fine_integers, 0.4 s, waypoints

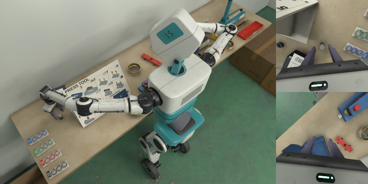R 321 -320 977, 0 0 -100, 69 72 0, 60. L 494 612 857, 0 0 -100, -51 86 0, 57. Base. Camera -418 663 2172, 45 -36 -82, -62 -78 0
32106,-32014,97673,11734,29140,-30,5977,49371,61212,85716,-8355,30249,-31,5698,0,0,0

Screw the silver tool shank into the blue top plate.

32119,-31994,97678,11734,29140,-35,5977,49300,61276,81759,-8346,30241,-37,4698,-4,0,1
